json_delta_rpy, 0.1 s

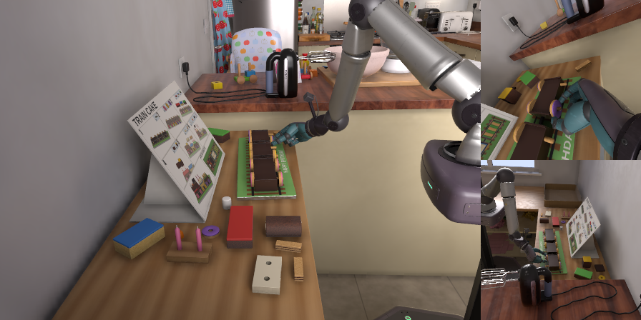R 571 -320 37, 83 28 -49, 24 -96 -14, 21, tips 15 21 124, 15 71 125, 6 44 69, -10 41 61, -21 40 55. Base. Camera 355 858 494, 26 -88 -40, -96 -26 -4

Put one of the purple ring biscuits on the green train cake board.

{"arm": {"grip": 0.07}}
